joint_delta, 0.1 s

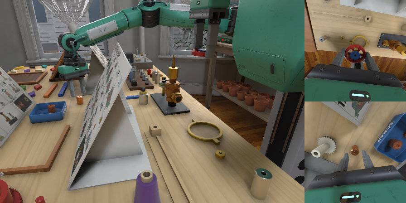R joints 96 19 -124 47 -62 73 70, 769 -248 55, -1 0 -100, 74 67 -1, 40. L joints 114 39 -91 126 115 -91 87, 382 118 271, -1 0 -100, 0 -100 0, 59. Torso joints 527. Base. Camera 607 578 344, -18 -90 -40, -98 20 0

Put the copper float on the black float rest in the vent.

R484498500496495485500500 L500500500500500500500490 B500500500
